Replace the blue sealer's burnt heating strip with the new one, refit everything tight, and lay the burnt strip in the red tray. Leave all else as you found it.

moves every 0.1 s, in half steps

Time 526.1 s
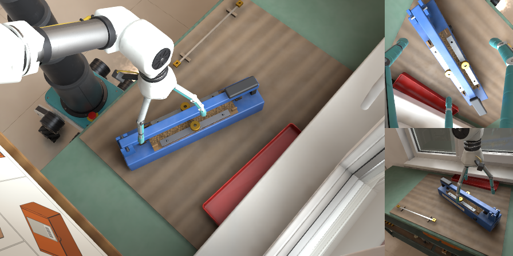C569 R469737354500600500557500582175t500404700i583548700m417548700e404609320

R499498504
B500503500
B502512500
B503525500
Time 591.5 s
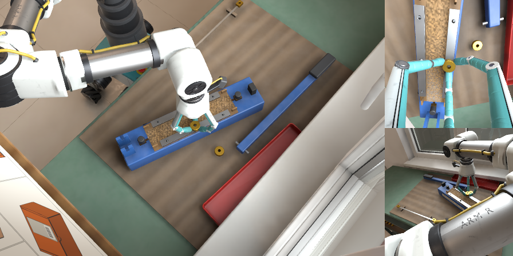C569 R487760352500600500514500401021t500484699i514509699m485509699e397671346

R497496504500352500500t500520493i476483489m524485489
R497496504500352500500t500522492i473481487m527484488e497516495
R497496504500352500500t500523491i472480485m529483486
R497496504500354500500i472480486e496510497
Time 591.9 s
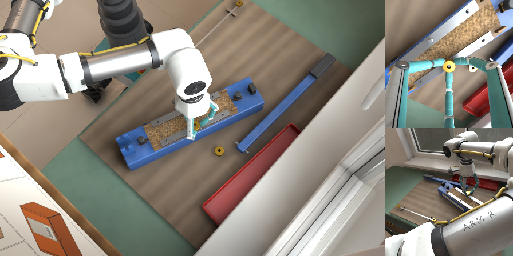C569 R487760352500600500583500445021t500484698i514509699m485509699e396674345

R497496504500354500500
R499494504500354500500
R500496502500352500500e499516496
R498496502498352500500
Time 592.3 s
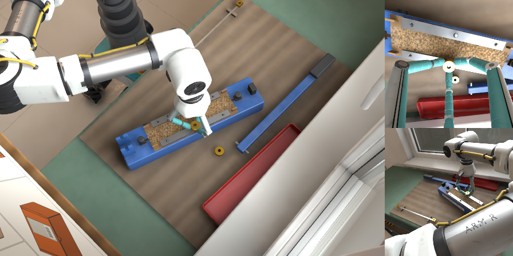C569 R487760352500600500597500526020t500484698i514509699m485509699e396676345

R498496502498352500500e500508498
R500496502498352500500
R500496502500354502500
R500496502500354500500i472479486m528481486e498510498
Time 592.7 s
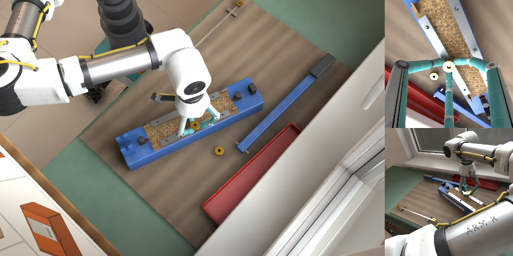C569 R487760352500600500545500589020t500484698i514509699m485509699e396678344

R500496502500354500500
R500494502500352500500t500519494i476482489m524484489
R500496502498352500500t500521492i474480487m527483487e502508498
R500496502498352500500t500523491i473479486m529483486
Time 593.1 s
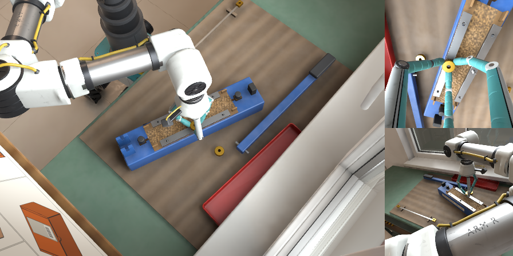C569 R487760352500600500463500593021t500484698i514509699m485508699e396679344

R500496502498352500500
R502496502500352500500e496514497
R502496502500354500500
R502494502500362500500t500517494i480484490m522486490e502506498
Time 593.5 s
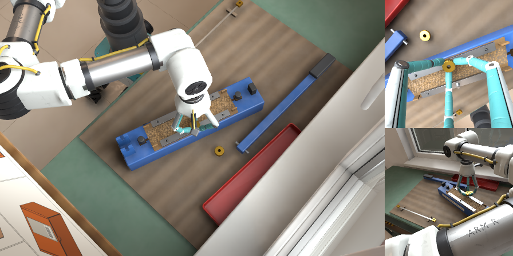C569 R487760352500600500406500533020t500484698i514509699m485509699e396681344

R499496504500400500500t500506498i493494497m507495497
Rt500499500i500501500m499500500
R499496504500480500500t500499500i501501500m499501500
Rt500498500i501501500m499501500
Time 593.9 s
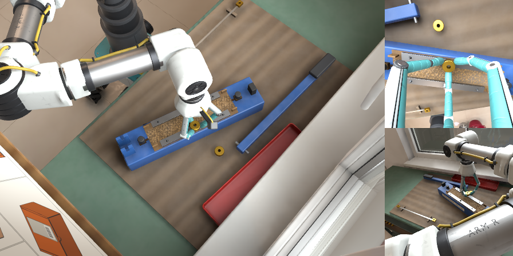C569 R487759352500600500400500491025t500482699i515510699m483509699e396681344

Rt500498500i502500500m499501500
Rt500497500i503501500m498502500
hold
Rt500498500i503501500m498501500
Rt500498500i502501500
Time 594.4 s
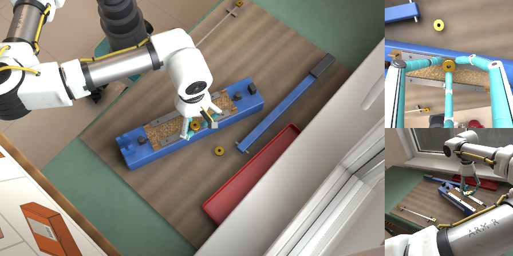C569 R487759352500600500401500490032t500478699i519512699m481511699e396681344

Rm499501500
R500496502500526500500t500499501
R500496502500572500500t500499501i501500500
R500496502500618500500m499500500e500496502
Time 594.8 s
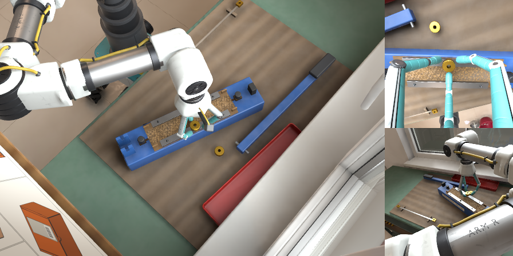C569 R487759352500600500401500512035t500476700i521512699m480512699e396681344

R501498504498642500500
R501496504498650500500e502490502
R501498504498652500500
R499496504500654500500e500492502
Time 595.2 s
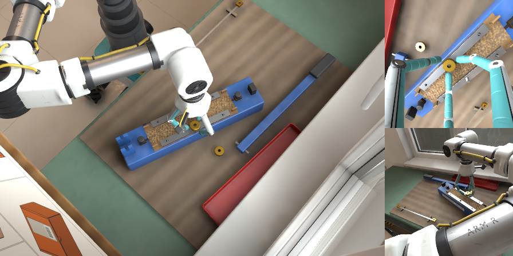C569 R488759352500600500444500583035t500476700i521512699m479512699e396680344

R499496504500654500500
R500496502500654500500e502490502
R500498502500654500500
R500498502500654500500e497486504
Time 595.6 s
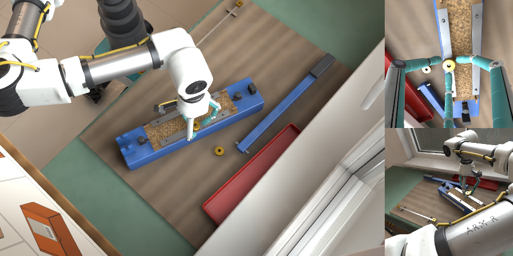C569 R488759352500600500529500596035t500476700i521512699m479512699e396678344

R500498502500654500500
R500498502500654500500
R499498504500654500500e498494502
R499498504500654500500
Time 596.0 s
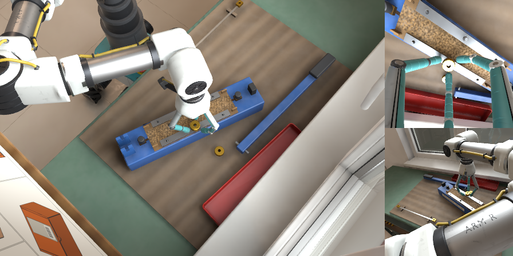C569 R488759352500600500592500538035t500476700i521512699m479512699e396676345

R499496504500652500500e501484504
R499496504500652500500
R500496502500654500500
R500496502500654500500e502492502
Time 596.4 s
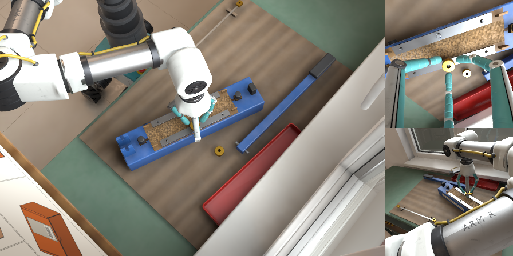C569 R487759352500600500588500453035t500476700i521512699m479512699e396674345

R500498502500654500500
R500498502500654500500e501486504
R499498504500654500500
R499496504498654500500e499482506
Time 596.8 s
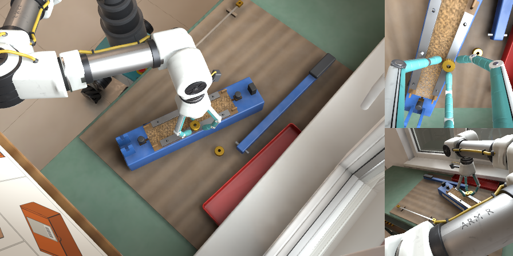C569 R488759352500600500519500402035t500476700i521512699m479512699e397672346

R499496504500652500500
R500496502500652500500t500505500i496498500m503498501e503486505
R500498502500654500500
R500498502500628500500t500505500i496498500m504498500e503486505
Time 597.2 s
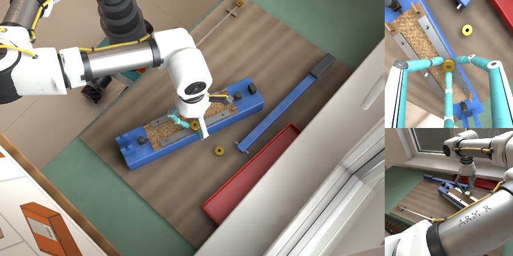C569 R487759352500600500437500422028t500481700i518510699m482510700e397669347

R499498504498580500500t500505500i496498500m505497500
R499496504498510500500t500505500i496498500m505497500
R499498504500438500500t500501500i496497500m501499500
R500498502500384500500t500505498i494496498m506496497e497520493
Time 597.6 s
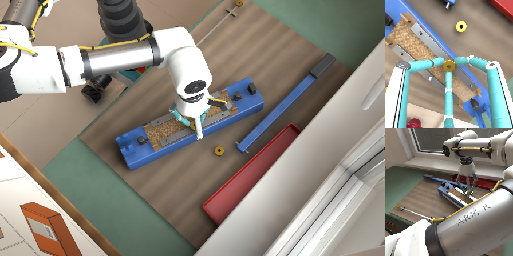C569 R488759352500600500435500424024t500483700i516510700m483510700e397668347

R500498502500356500500t500512495i485490493m516491493
R499496504500348500500t500515495i484488493m519491493e497514495
R499496504500346500500t500516494i483487492m520490492
R500496502500346500500t500518494i481485491m522488491
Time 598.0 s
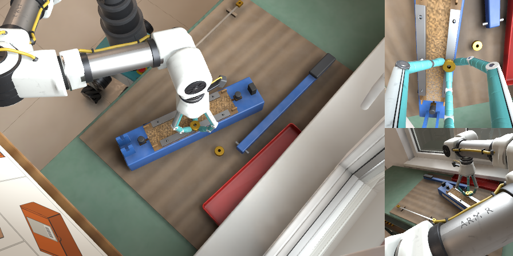C569 R487759352500600500516500401021t500484699i514510699m485509699e397671347

R500496502500346500500t500519493i479483490m524487490e499520494
R500496502500346500500
R500496502500346500500e501514496
R502496502500344500500i479483490
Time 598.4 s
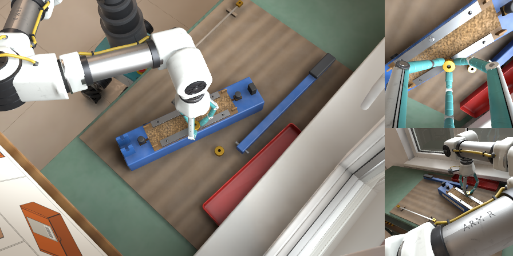C569 R487759352500600500586500450021t500484699i514509699m485509699e396674346

R502496502500344500500e496510497
R502496502500344500500
R502494502500346500500
R501496504500346500500e499516496
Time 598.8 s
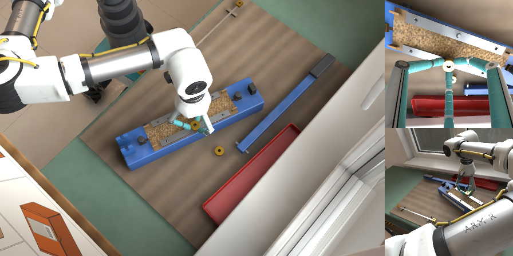C569 R487759352500600500593500536021t500483699i514509699m486509699e396676345

R499496504500346500500
R499496504500346500500e495512497
R499496504500344500500
R499496504500344500500e498510498
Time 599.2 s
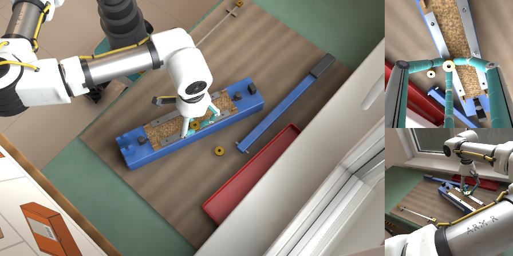C569 R487759352500600500531500595021t500483699i515509699m486509699e396678344

R499496504500344500500
R502496502500346500500i479483490m522487491e498510498
R502496502500346500500
R500496502500346500500e496506499
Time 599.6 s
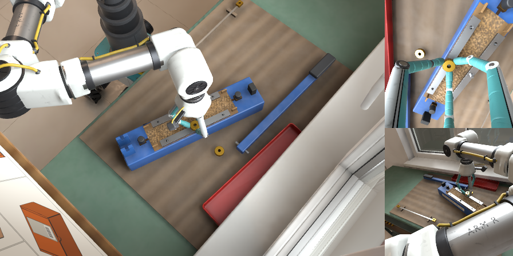C569 R487759352499600500446500584021t500484699i515509699m486509699e396679344

R499496504500346498500
R499494504500346498500
R499496504500346500500i479482490m521486491e498514498
R502496502500372500500t500510497i489491496m511493496
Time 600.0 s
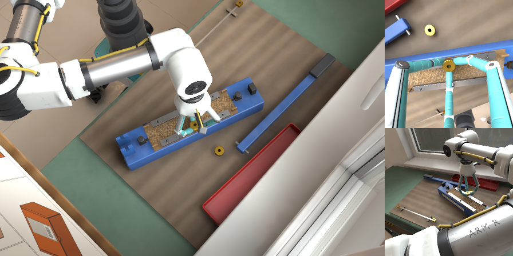C569 R487759352500600500401500512021t500484699i515508699m486509699e396681344

R502496502498418500500t500501500i500500501m501500500
Rt500499500i501500500m499501500
R499496504t500498500i501500500
R499496504500498500500t500498499i502500499m499501499
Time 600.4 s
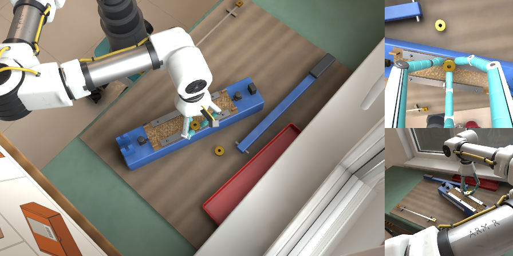C569 R488759352500600500401500487026t500482699i517511700m484511699e396682344

Rt500497500i502500500m499501500
Rt500495500i504501499m496502500
Rt500496501m496501500
R500498502500508500500i502501500
R500498502500550500500t500499500e500498502
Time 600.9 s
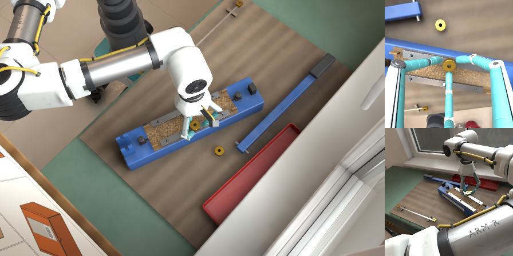C569 R488759352500600500401500487034t500477699i520512699m480512699e396682344

R500498502500598500500
R499498504500634500500e497490504
R499498504500648500500
R499498504500652500500e500492502
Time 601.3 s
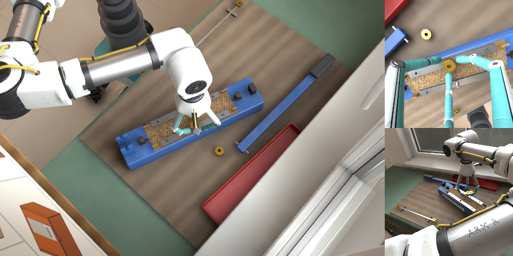C569 R488759352500600500413500549035t500476699i521512699m479512699e396680344

R500498502500654500500
R500498502500654500500e500492502
R500496502500654500500
R500496502500654500500e502490502
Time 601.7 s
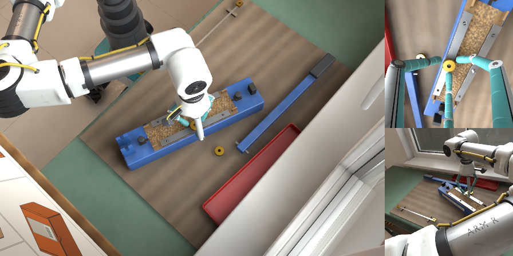C569 R488759352500600500483500598035t500476699i521512699m479512699e396679344

R499498504500654500500
R500498502500654500500e504490503
R499498504500654500500
R500496502500654500500e499486504
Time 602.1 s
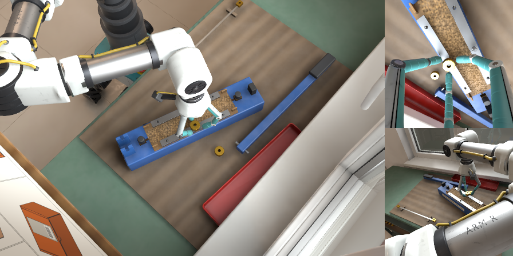C569 R488759352500600500565500576035t500476699i521512699m479512699e396677345

R499496504500654500500
R498496502500656500500
R499498504500656500500e500492502
R500498502500654500500
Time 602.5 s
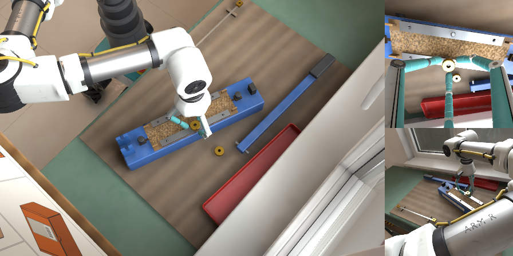C569 R487759352500600500600500497035t500476699i521512699m479512699e396675345

R500498502500654500500e501484504
R500498502500654500500
R500498502500654500500
R499496504500654500500e501486504
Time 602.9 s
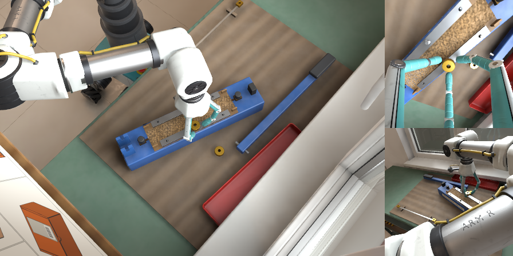C569 R487759352500600500561500420035t500476699i521512699m479512699e397673346

R499496504500654500500
R499496504500654500500
R499498504500654500500t500502500i498499500m502499500e501488504
R500498502498654500500t500504500i496498500m504498500
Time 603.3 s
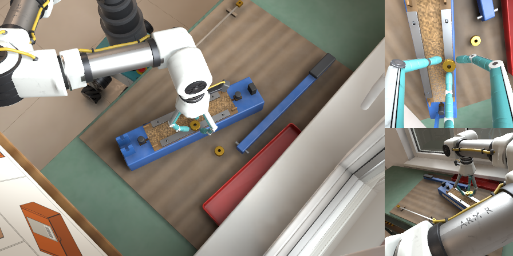C569 R487759352500600500477500403034t500477699i520512699m480512699e397670347

R500496502498646500500i496498500e501482506
R499496504498606500500t500504500i496498500m503498500
R499496504500550500500t500504500i496497500m503498500
R499498504500472500500t500504500i496497500m499500500
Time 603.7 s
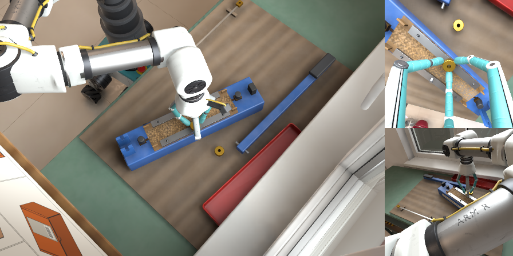C569 R487759352500600500422500438025t500482699i516509700m483510699e397668348

R500498502500408500500t500501500i498499499m501499500e497514495
R500498502500366500500t500506498i489494496m510494497
R499498504500350500500t500512495i483488492m518490493
R499498504500346500500t500511496i487489494m514492495e497520493
